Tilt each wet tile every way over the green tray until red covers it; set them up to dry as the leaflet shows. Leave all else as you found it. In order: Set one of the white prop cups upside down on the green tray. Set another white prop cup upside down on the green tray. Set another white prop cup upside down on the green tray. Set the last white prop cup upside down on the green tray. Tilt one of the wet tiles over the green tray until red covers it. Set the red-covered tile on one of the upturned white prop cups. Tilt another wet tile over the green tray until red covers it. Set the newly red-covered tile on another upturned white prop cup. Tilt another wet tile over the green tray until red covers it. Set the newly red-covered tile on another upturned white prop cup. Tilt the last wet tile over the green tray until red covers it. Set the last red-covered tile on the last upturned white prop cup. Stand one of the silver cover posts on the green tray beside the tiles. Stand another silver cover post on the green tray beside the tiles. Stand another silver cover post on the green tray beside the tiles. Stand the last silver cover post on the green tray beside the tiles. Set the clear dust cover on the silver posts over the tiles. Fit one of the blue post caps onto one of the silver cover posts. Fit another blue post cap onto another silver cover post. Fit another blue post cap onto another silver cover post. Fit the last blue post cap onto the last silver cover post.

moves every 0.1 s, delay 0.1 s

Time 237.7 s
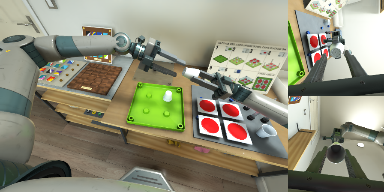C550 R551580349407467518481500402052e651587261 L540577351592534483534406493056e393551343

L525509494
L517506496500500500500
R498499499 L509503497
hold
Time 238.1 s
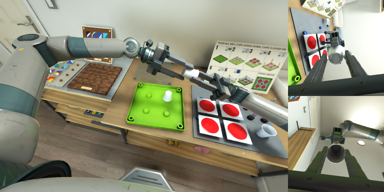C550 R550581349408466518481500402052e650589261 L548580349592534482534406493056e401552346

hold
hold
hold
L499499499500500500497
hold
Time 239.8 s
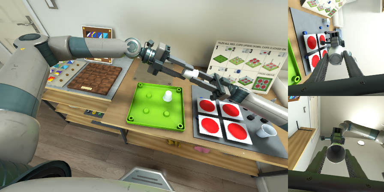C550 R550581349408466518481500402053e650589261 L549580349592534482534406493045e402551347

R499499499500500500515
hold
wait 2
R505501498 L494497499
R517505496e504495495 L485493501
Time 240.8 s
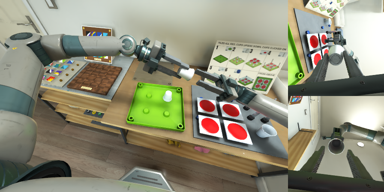C550 R559582346406471518481500402068e653583256 L543579350591538483537407493045e398549345

R568532467492500457500 L490559482507500538500e554414503
R573539465492500454500 L490569482508499543500e575412501
R576541465492500453500 L488571484508499544500e592424497
R578540465492500453500 L485570484508499545500
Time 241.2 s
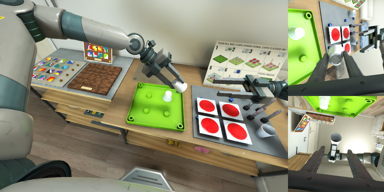C550 R581591336403518518482500402068e661565241 L538597345569571486570429486045e411523345

R579540465491500453500 L484567485509500543500
R580538464491500452500 L485562485509500541500
R581537464491500452500 L487553487507500535500e600494486
R582534464492500452500 L490541490505500527500e576507490
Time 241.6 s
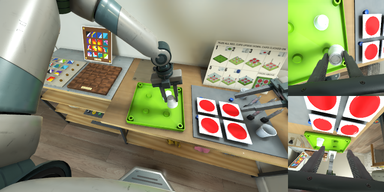C550 R608605323427567514481500402068e663556229 L533620340525597495595474482045e446506342

R582532464492499453500 L493527493504500517500e546513496
R579530465492499454500 L496514496e522512500
R567528471493499461500
R548526479495499471500 L499501499
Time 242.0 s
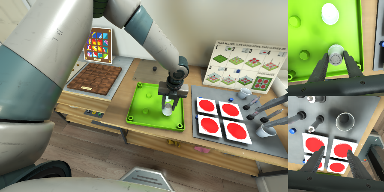C550 R637617311473596506481500402068e662553222 L531632337500600500598500481045e466508340

R528521487496499483500
R512513493498499491500
R503505497 L499499499
hold
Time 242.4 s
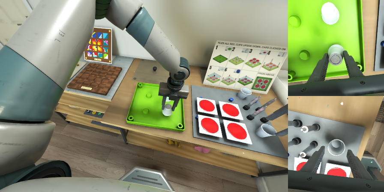C550 R650625305499600500481500402068e663554220 L531632337500600501598500481045e467509340

R498499499500500500500
hold
R499500499 L499500499
R499507499 L499507500
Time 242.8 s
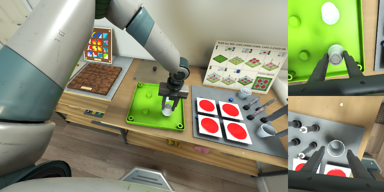C550 R650626305500600500481500402068e663554220 L531632337500600501598500481045e467508340

R499515499 L499515501499499500500e500519508
R498522499 L499518501e499525511
R498524499 L499517500e497525511
R498520500 L499511499
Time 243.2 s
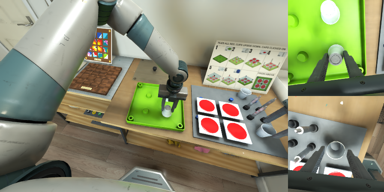C550 R650631304500600500481500402068e663554221 L531637337500600500598500482045e466513341

R499515499
R499508499
hold
hold
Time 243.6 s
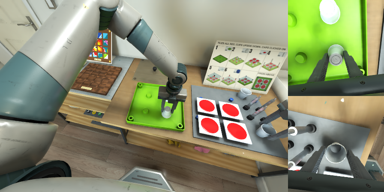C550 R650637304500600500481500402068e663555221 L531639337500600500598500482045e466516343

hold
R499499499500500500497 L499500499500500500511
hold
R499499499500500500497
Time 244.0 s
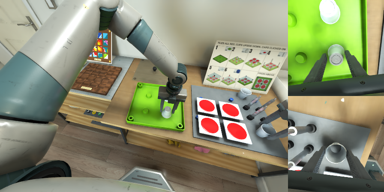C550 R650637305500600500481500402065e663555221 L531639337500600500598500482056e466516343

hold
R499498499500500500497
hold
R499498499500500500497
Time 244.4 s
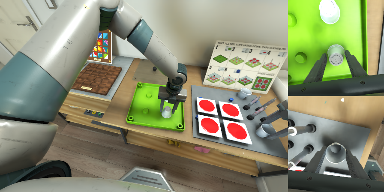C550 R650637304500600500481500402059e663555221 L531639337500600500598500482056e466516343

hold
R499499500500500500497
hold
R499497500 L499498499
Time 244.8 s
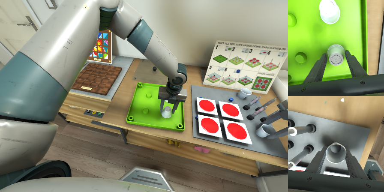C550 R650637304500600500481500402054e663555221 L531639337500600500598500482056e466516343

R499488499 L499492500
R496476500501500501500 L499485500
R484464505502500507500 L499476499500500499500
R468457512503500515500 L499470499500500497500
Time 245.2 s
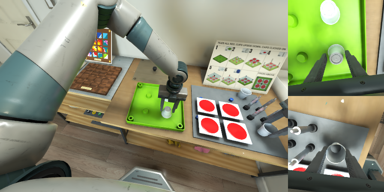C550 R649632305499600500481500402054e662555221 L531637337500600500598500482056e465515343

R447458520504500526500 L499463503499500491500
R431462527506500534500 L500458507497500483500e446487504
R422465532507500538500e500500518 L500453511495500475500e425495507
R419465533507500540500e499502520 L501449513494500469500e412506507
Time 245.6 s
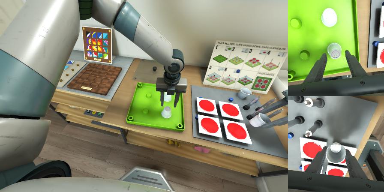C550 R632619312469595506481500402054e662554223 L531624339512599498598487482056e455509343

R420464533507500541500e499504521 L500446514494500467500
R421463532507500542500 L501445514494500466500
R422462532508501542500 L501444514494500466500
R424461533508501542500 L500443514494500465500
